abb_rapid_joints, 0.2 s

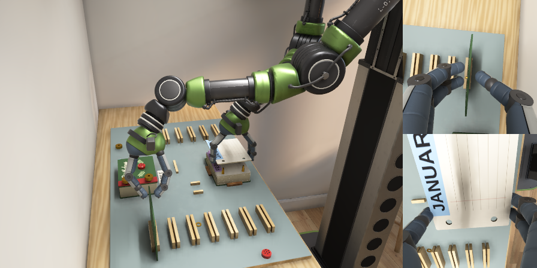R joints -41 -4 93 151 60 49, 422 14 916, 0 0 -100, -100 0 0, 104, tips 0 -60 146, 12 61 147, -12 60 147. L joints -11 28 57 143 52 15, 690 217 981, 0 47 -89, 100 0 0, 15, tips 0 17 145, 12 -16 147, -12 -15 146. Torso joints 817. Base. Camera 726 867 1484, -21 -85 -48, -97 23 1
T_ROB_R: MoveAbsJ [-41.2,-3.6,92.7,150.6,60.1,49.3], vmax, fine, tool0;
T_ROB_R: g_MoveTo 104.0;
T_ROB_R: Set_thumb [0.0,-60.5,145.6];
T_ROB_R: Set_index [11.5,60.8,146.9];
T_ROB_R: Set_middle [-11.5,60.5,146.7];
T_ROB_L: MoveAbsJ [-11.4,28.0,57.2,142.9,51.9,15.4], vmax, fine, tool0;
T_ROB_L: g_MoveTo 15.1;
T_ROB_L: Set_thumb [0.0,16.6,145.3];
T_ROB_L: Set_index [11.5,-15.9,146.8];
T_ROB_L: Set_middle [-11.5,-15.3,146.4];
Set_torso [817.1];
Set_base [0.0,0.0,0.0];

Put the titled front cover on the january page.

T_ROB_R: MoveAbsJ [-41.2,-3.6,92.7,150.7,60.2,49.3], vmax, fine, tool0;
T_ROB_R: g_MoveTo 89.1;
T_ROB_R: Set_thumb [0.0,-45.0,147.1];
T_ROB_R: Set_index [11.5,47.9,148.3];
T_ROB_R: Set_middle [-11.5,48.6,148.1];
T_ROB_L: MoveAbsJ [-11.4,28.0,57.2,142.9,51.8,15.4], vmax, fine, tool0;
T_ROB_L: Set_thumb [0.0,16.5,145.3];
T_ROB_L: Set_index [11.5,-15.8,146.3];
T_ROB_L: Set_middle [-11.5,-14.8,146.3];
Set_base [0.2,0.1,0.0];
